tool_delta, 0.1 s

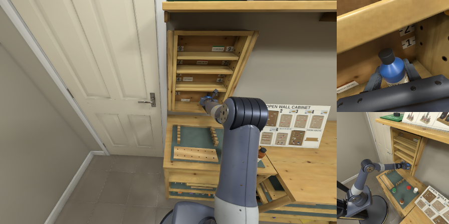R 299 483 719, 25 36 90, 96 -1 -27, 51. Base. Camera 1563, 0 65 76, 100 0 0

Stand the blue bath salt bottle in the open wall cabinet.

R499500501500500500511
